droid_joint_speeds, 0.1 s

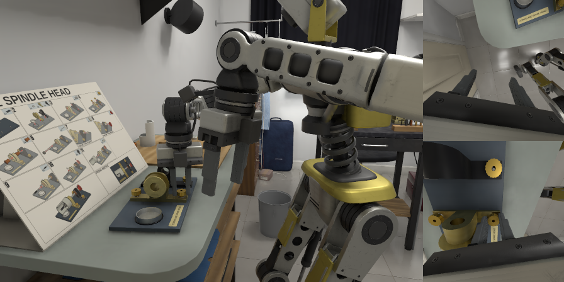R joints 69 3 -77 82 -113 98 163, 423 52 902, 0 0 -100, -100 -3 0, 24. L joints 80 81 -67 128 -89 95 2, 353 320 1030, 15 0 -99, -68 -72 -10, 72. Torso joints 428. Base. Camera 427 793 1229, -11 -96 -26, -99 12 -2

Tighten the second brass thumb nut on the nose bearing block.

[0.00, 0.00, 0.00, 0.00, 0.00, 0.00, 0.00, 0.87, 0.00, 0.00, 0.00, 0.00, 0.00, 0.00, 0.00, 0.34, 0.000, 0.000, 0.000, 0.00]
